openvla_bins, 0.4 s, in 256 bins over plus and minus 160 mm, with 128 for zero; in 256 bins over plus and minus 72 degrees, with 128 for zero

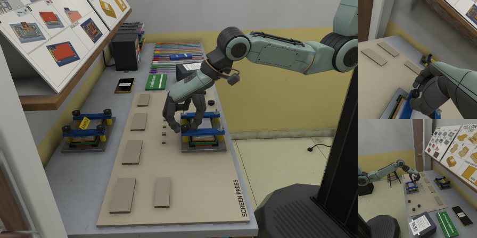R 19 18 825, 1 86 50, -100 1 0, 29, tips 19 32 149, 31 80 150, 8 80 150, -14 49 80. Base. Camera 504, -3 -86 -50

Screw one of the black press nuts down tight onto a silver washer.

128 128 128 128 128 128 43 128 131 128 128 124 128 128 123 128 128 128 128 128 128 128
